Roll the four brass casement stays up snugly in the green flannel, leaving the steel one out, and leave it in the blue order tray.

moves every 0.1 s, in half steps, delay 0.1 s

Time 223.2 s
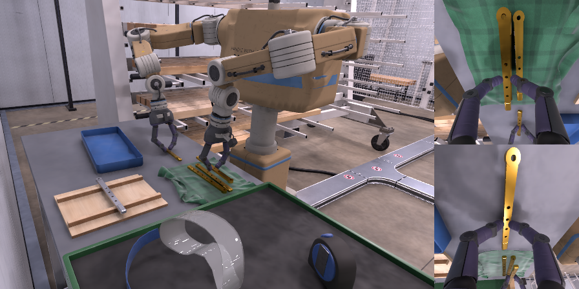C522 R458609510520597484580493559006t500488644i500511645e426519566 L502604462492599512416500445012t500515646i500486646e542514419

R503474499t500501500i500492497 L502512501
R503476499i500491496 L503510502t500489495i500516493
R503484499t500503499i500489495 Lt500496499i500506498
Rt500507497i500488495 Lt500501500i500499500
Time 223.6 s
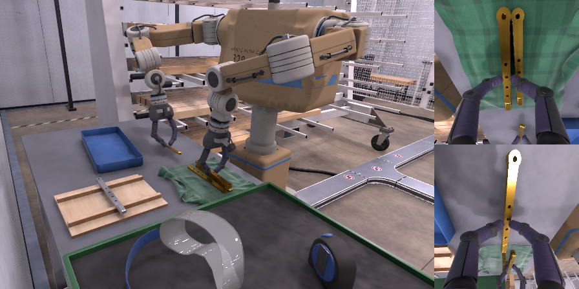C522 R458604509520597484580493559007t500487645i500511645e426516566 L501608462492599512416500446012t500515646i500486646e541516420

Rt500509496i500486493 Lt500503500i500498500
Rt500510495i500484492
Rt500510495i500481490
Rt500510496
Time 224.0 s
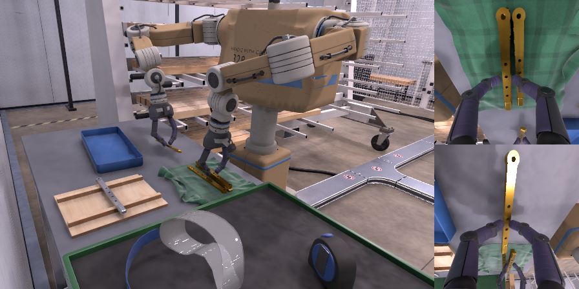C522 R458604509520597484580493559006t500489644i500511646e425516566 L501608462492599512416500446017t500517645i500483646e542516420

Rt500510496i500480490 L503498499
hold
hold
R510484492 L503480499
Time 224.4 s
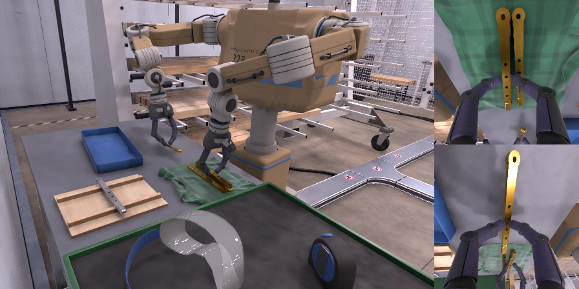C522 R458604509520597484580493559005t500489644i500511646e425516566 L501608462492599512416500446017t500517645i500483646e542516420

R519472479 L504462498
R529470462503500499500t500509497i500479489 L511454491
R535476446 L518452481t500501500i500499500
R540484435502498497500 L525458471i500498500
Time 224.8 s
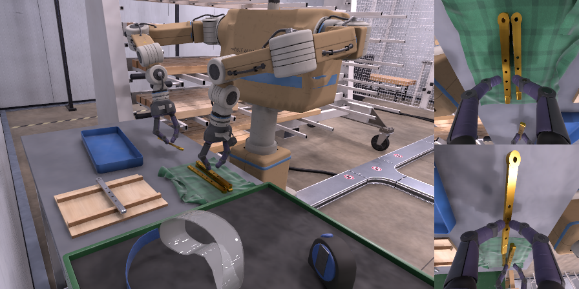C522 R462600505520597485580493559006t500489644i500511646e426514561 L502601461492599512416499446017t500518645i500483646e543512418

R544488429503498495500 L531462463t500502500e530466470
R547492428503498495500 L533468459
R546496430502500497500 L534474458501498498500i500498500
R547500432502500497500e538502424 L536482455
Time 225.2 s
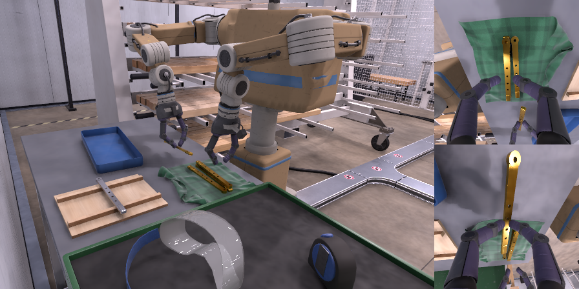C522 R472598488524596488579488560006t500489644i500512646e433514539 L508593453492599512416499445021t500519645i500482646e552504410

R548502434501500496500e541500426 L538488451500498500500t500501500
R550504435501500496500 L538492448
R549504436 L538494448498498499500t500501500i500499500
R550504435501500498500 L538494448498496499500
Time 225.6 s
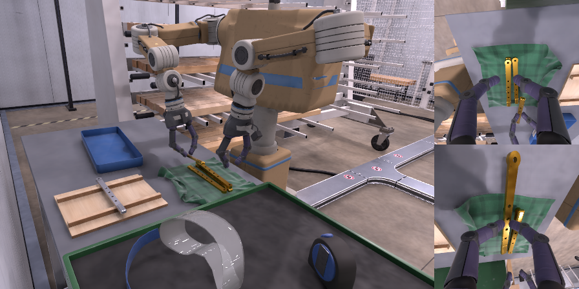C522 R482599473527596490579484560006t500489644i500512646e443515524 L517591441491599512417499444023t500520645i500480646e564503403

R548504438502500497500 L538492451t500501500
R542504446 L534494458500498500500
R532502457499500497500 L525494467
R518500478i500478488 L514496483
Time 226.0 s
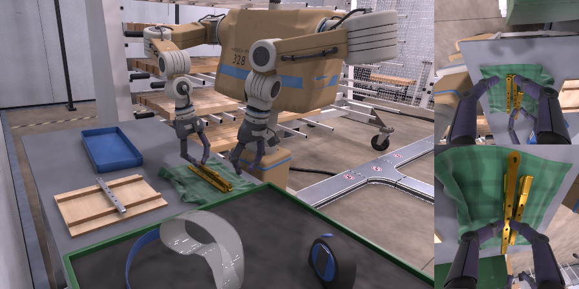C522 R491601461529595492578481559006t500489644i500512646e453516515 L524590432491599511418499442025t500521646i500479646e573502400

R505498496 L504496498499498497500
hold
hold
hold
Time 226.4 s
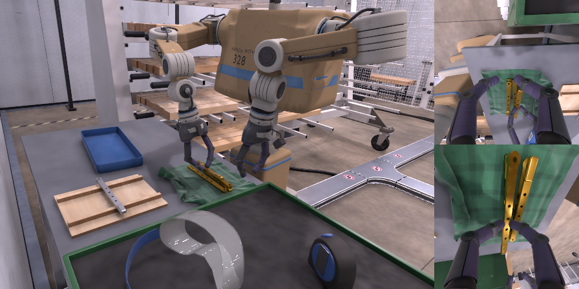C522 R494601458530595492578481560006t500489644i500511646e457516512 L525590429492599512419500442025t500521646i500479646e575502399

hold
R499496504 L501498503
R497496505 L499498504
hold
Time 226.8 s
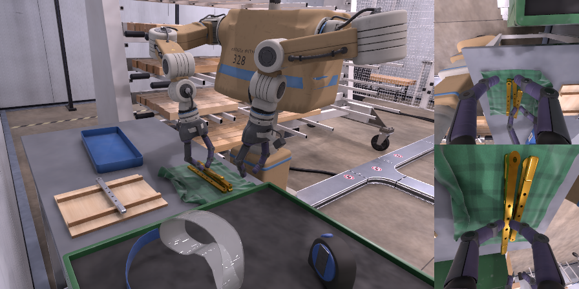C522 R494601458530595492578481560006t500489644i500511646e457516512 L525590429492599511419500442025t500521646i500479646e576502399

R499498504
hold
hold
R506500502504496505500
R511504502509492511500
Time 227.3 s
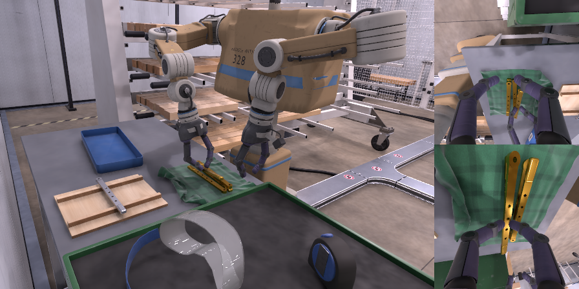C522 R493601458529595492578481560006t500489644i500511646e458516511 L525590429492599511419500442025t500521646i500479646e575502399

R512508501509492511500
R509512501507492507500
R505514503504496505500
R502514504
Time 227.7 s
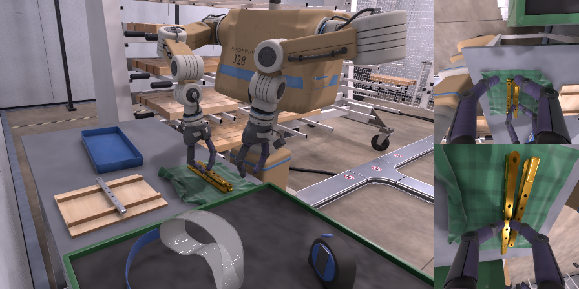C522 R495604458524597500576482563006t500489644i500511646e465516507 L525590429492599511419500442025t500521646i500479646e575502399

hold
R499500504
hold
hold
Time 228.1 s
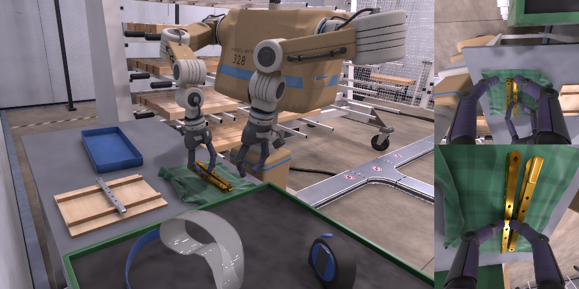C522 R495606458522597500576483563006t500489644i500511646e467517506 L525590429492599511419500442025t500521646i500479646e575502399

Rt500508497
hold
R501498503t500506498i500483492
Rt500502499i500494498
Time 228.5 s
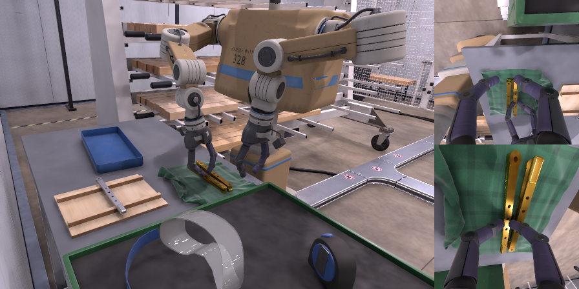C522 R495606458522597500576483563006t500488645i500511646e467517506 L525590429492599511419500442025t500521646i500479646e575502399

Rt500499500i500501500
R498498503t500498500i500503500
hold
hold
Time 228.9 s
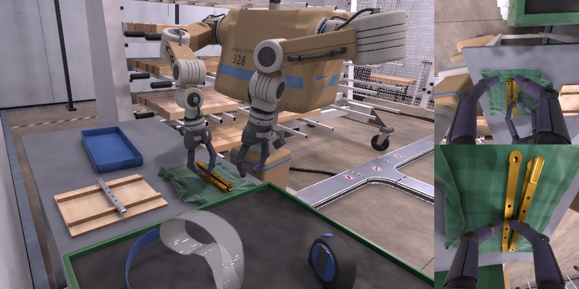C522 R495606457522597500576483563009t500486645i500512646e467517506 L525590429492599511419500442025t500521646i500479646e575502399

R501496503t500497499i500505500
R502486504i500505500
R501478506497500501500t500495500i500507500
R502480508496502502500t500495501
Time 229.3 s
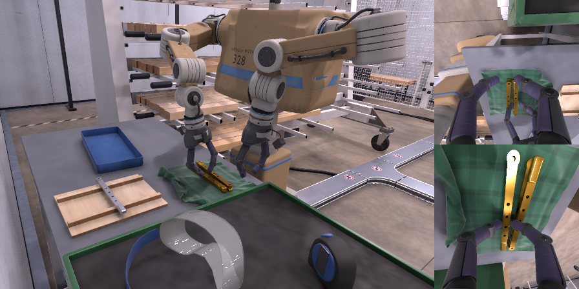C522 R495605457522597500576483563017t500484644i500517646e467516506 L525590429492599511419500442025t500521646i500479646e575502399

R502488511493504503500t500493502i500506501
R506492512491504503500t500494501
R506494512491504503500t500493501i500506501
R506496512491506503500i500505500
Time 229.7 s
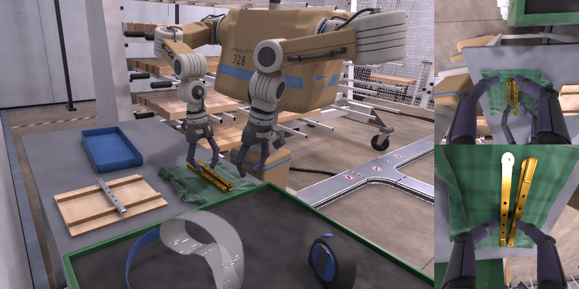C522 R496603459520598494578488562030t500476646i500523647e462515509 L525590429492599511419500442025t500521646i500479646e575502399

R506496512491506503500t500495500i500506500
R506496512489506505500t500496500
R506496512489506505500t500495500i500505500
R506496512491504503500t500496500i500504500
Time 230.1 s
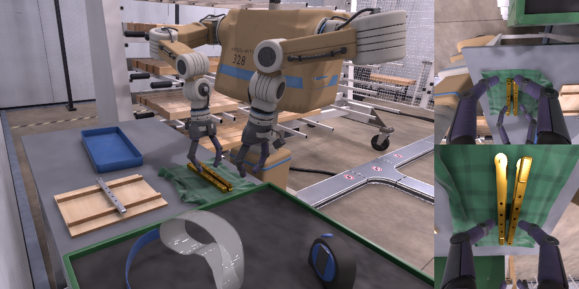C522 R497602460516598485581496559042t500470646i500529647e457516512 L525590429492599511419500442025t500521646i500479646e575502399

R505498511492504504500t500497500
R504498508
Ri500501500
hold
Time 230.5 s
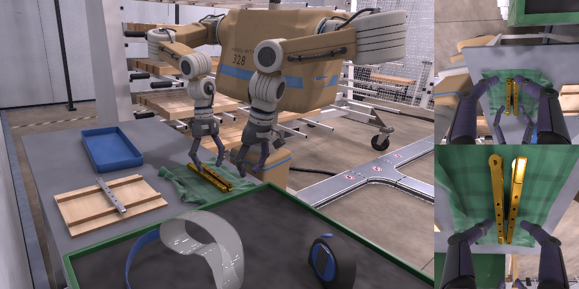C522 R498602462514597481582500557049t500467646i500532647e455517513 L525590429492599511419500442025t500521646i500479646e575502399

hold
hold
R499514502
R498530499
R500534500
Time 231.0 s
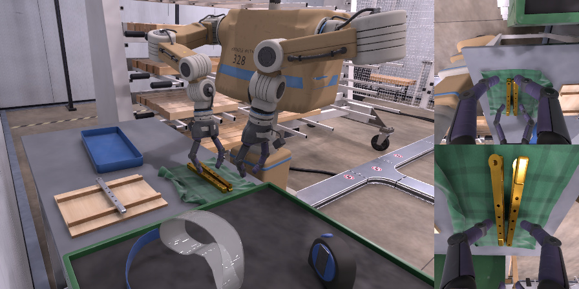C522 R498606461514597481582500557049t500467646i500533647e456519513 L525590429492599511419500442025t500521646i500479646e575502399

R501530503
R501516503
hold
hold
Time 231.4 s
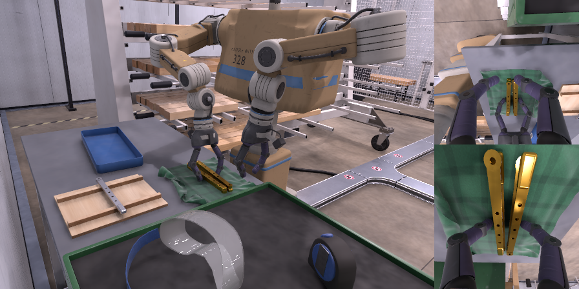C522 R498610461514597481582500557049t500467646i500533647e457522513 L525590429492599511419500442025t500521646i500479646e575502399

Rt500501500i500499500
Rt500505499i500493499
Rt500501500i500499500
Rt500505499i500492498
Rt500500501i500499500
Rt500503500i500494499
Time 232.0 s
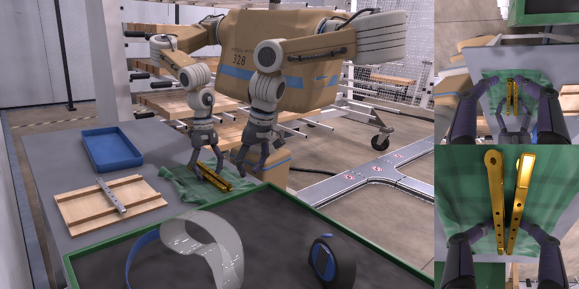C522 R498610461514597481582500557044t500469646i500530646e457522513 L525590429492599511419500442025t500521646i500479646e575502399

Rt500507499i500489498
Rt500512497i500482495
Rt500506498i500490497
Rt500506498i500492498
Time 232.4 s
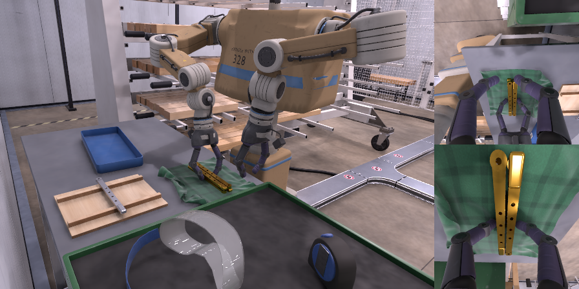C522 R498610461514597481582500557031t500474645i500522645e457522513 L525590429492599511419500442025t500521646i500479646e575502399

Rt500503499i500496499
Rt500508498i500490497
Ri500488496
Rt500513497i500484495
hold
Ri500484495
Ri500483495
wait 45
R494498498
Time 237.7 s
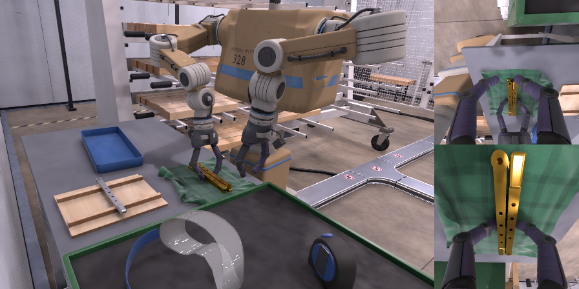C522 R498610461514597481582500557030t500476646i500522646e457522513 L525590429492599511419500442025t500521646i500479646e575502399

R487498494
R482498490i500482494
R482498490497502501500
R484498491
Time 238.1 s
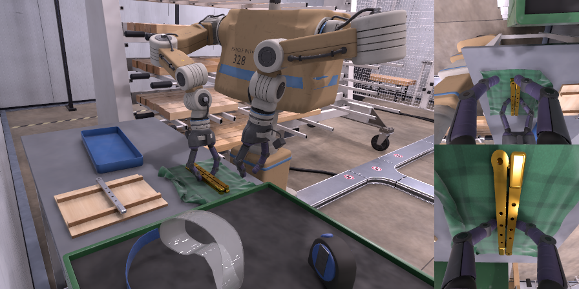C522 R495610459514597481582500557030t500476645i500522646e457522513 L525590429492599511419500442025t500521646i500479646e575502399

R484498491
R484498491
R484498491
R484498491500502500500
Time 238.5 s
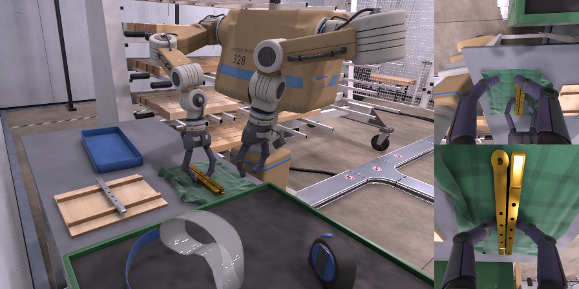C522 R491610456514597480582500557030t500476645i500522646e457521513 L525590429492599511419500442025t500521646i500479646e575502399

R484498491
R484498491
R486498493t500500501i500501501
R491498496i500502501
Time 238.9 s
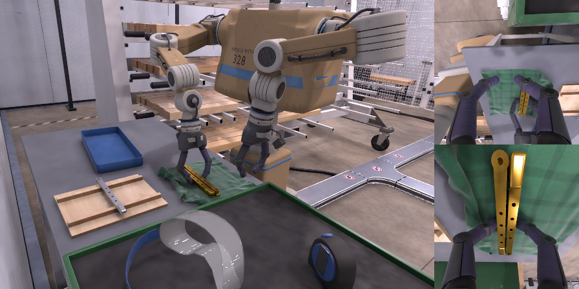C522 R488610454514597480583500556030t500476646i500522646e457521513 L525590429492599511419500442025t500521646i500479646e575502399

Rt500497501i500504501
Rt500497500
Ri500502500
hold
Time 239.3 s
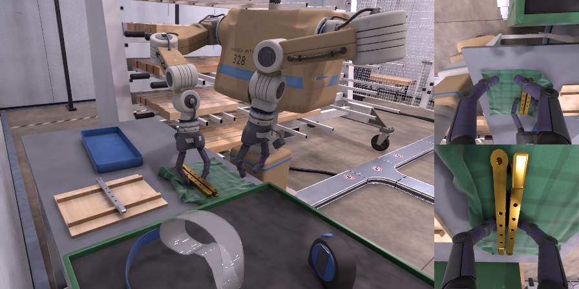C522 R487610453514597480583500556038t500473647i500527647e457521513 L525590429492599511419500442025t500521646i500479646e575502399

Rt500499500i500502500
hold
Rt500499499
hold
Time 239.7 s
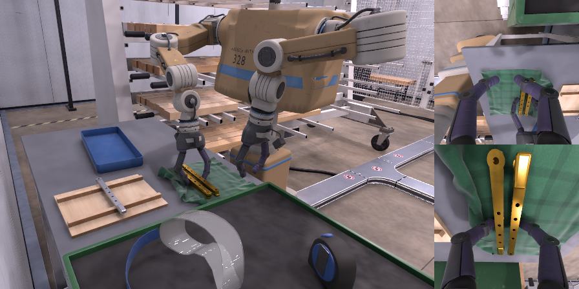C522 R488610453514597480583500556043t500471647i500530647e457521513 L525590429492599511419500442025t500521646i500479646e575502399

Ri500499499
Rt500501499i500498499
Rt500502500
Ri500497500
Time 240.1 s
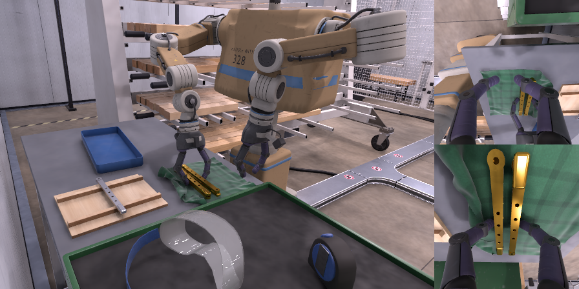C522 R488610453514597480583500556043t500470646i500530646e457521513 L525590429492599511419500442025t500521646i500479646e575502399

R499492504t500502500
R499478504i500497500
R499462504499498502500t500502500 L498496503499504502500
R491456506500486507500t500505499i500492498 L486498503496516502500
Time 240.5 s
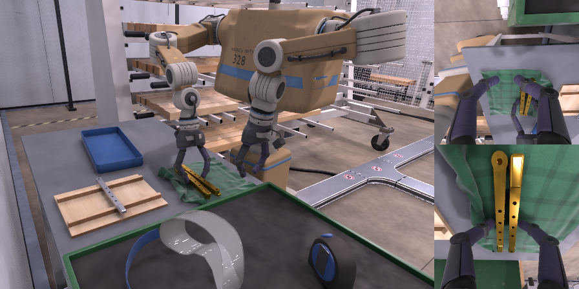C522 R487606453513597480583501556040t500472646i500528647e456518513 L525590429492599511418500443025t500521646i500479646e575502399

R482458509500472510500t500508498i500488497 L476498500492530504500
R473466515500458514500t500509498i500487497 L463500497491544506500
R467474516499448519500t500499501i500502501 L455500495488554506500
R464478517500442522500i500507502 L452500496485558507500e456488518
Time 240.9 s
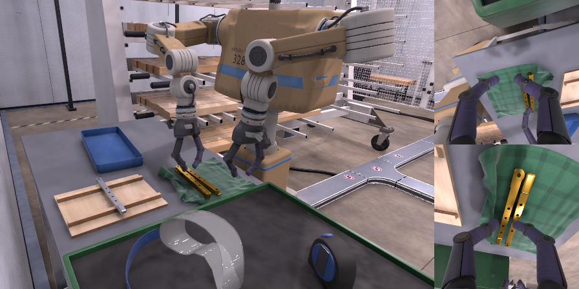C522 R482599455508598482562509578021t500480644i500517644e454511513 L517590428491599508405494471025t500521646i500479646e568501402

R463480515501442520500t500496502i500507503e498460499 L451500498485558507500e456486518
R465482515502444518500i500503501 L452500499485558507500
R467482513504442519500i500499500 L451500498485558504500
R470488511504444519500t500501500i500499500 L451504498485556504500
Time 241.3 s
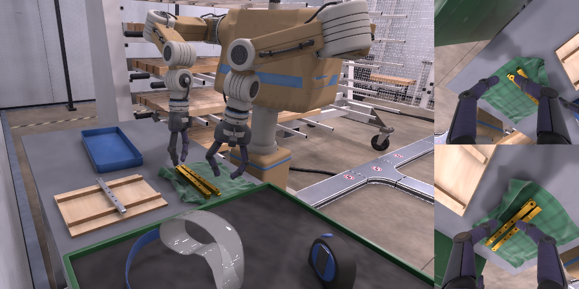C522 R474596458500599485521514597032t500475646i500524647e454502513 L507591426490599502402490515025t500521646i500479646e558499406

R472490510504444519500i500499500 L448504501485558504500
R473494508506442519500t500505499i500494499 L447504502483560503500
R474496506509444518500t500501500i500499500 L447504502484558501500i500501500
R478496504507446517500t500505499i500494499 L450506502484556501500t500497499i500506498
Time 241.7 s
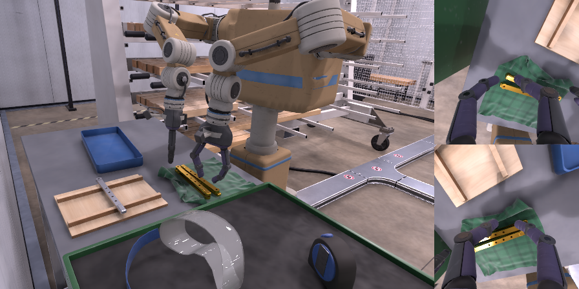C522 R468595459493599488482511598026t500478646i500521646e455499512 L496593426488599496415492552025t500521646i500479646e551498411

R478498504509446516500t500500501i500500501 L453506501484554501500t500501500i500501500
R482498505508456513500t500503499i500495499 L462504503487544501500t500500501i500499501
R486496503505468511500t500499500i500502500 L472502502490532500500t500501501i500497501
R496496502503484507500i500502500 L486500503494516501500
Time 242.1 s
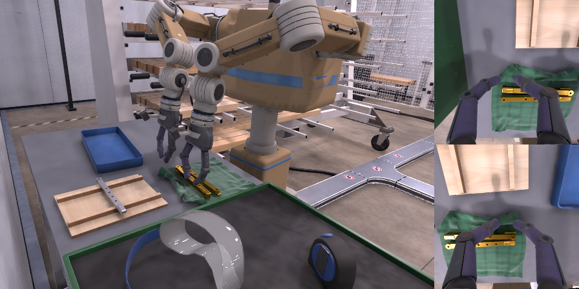C522 R463595459486599490445501584021t500480645i500518646e459495510 L486595426486599491441499581024t500521646i500480647e541498420

L496498502497506501500
R501498503
hold
R501500503 L504498505t500499500i500501500
R501508506501500498500t500505499i500492498 L509508508501500498500t500495499i500507498
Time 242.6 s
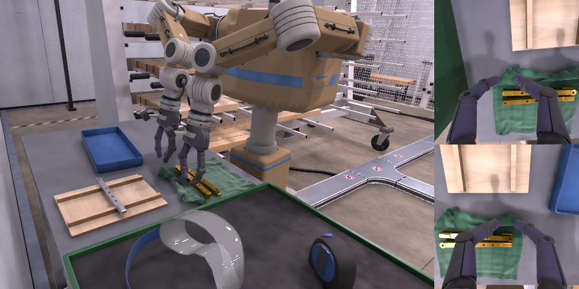C522 R462595459485598490444500583025t500479646i500520646e460495510 L485595425485598490444500583025t500521646i500480646e541498420

R502516508502500497500t500504500i500496500 L514516512502500497500t500495500i500505500
R499518509503500495500i500496501 L515520513502500497500t500499500i500501500
R499520509t500501500i500498500 L515520513502498497500t500493498i500509497
R499520509502500497500t500510496i500485494 L516520511503498495500t500496500i500504500
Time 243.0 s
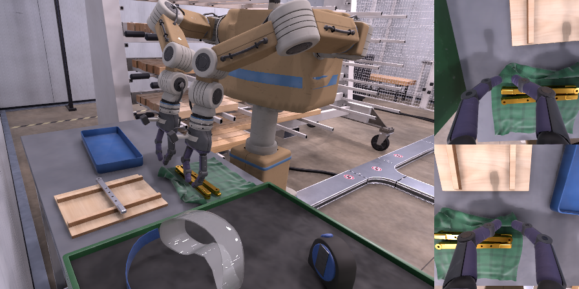C522 R462598460488599492444500583017t500483645i500516646e459498510 L487598427487599492444500583016t500517646i500484646e541500420

R499520509501500496500t500504500i500495500 L516520511t500495498i500507498
R500524507501500496500t500502501e493532503 L514524512502500497500t500490496i500515494
R500530507502500497500t500499502i500503503e496544502 L514528512502500497500t500499500i500502500
R501532506t500499500i500499500 L507530507t500493498i500510496
